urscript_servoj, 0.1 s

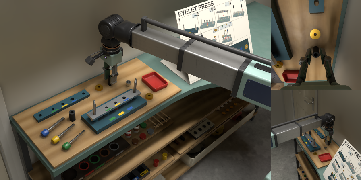R joints -13 87 159 159 0 -87 -77, 808 177 46, 1 0 -100, 100 0 1, 28. Torso joints 641. Camera 59 795 842, 53 -54 -66, -67 -74 7
servoj([-0.2295, 1.5223, 0.159, 0.159, -0.0001, -1.5166, -1.3421])
rq_move(182)
set_torso([0.641])

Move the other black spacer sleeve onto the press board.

rq_move(138)
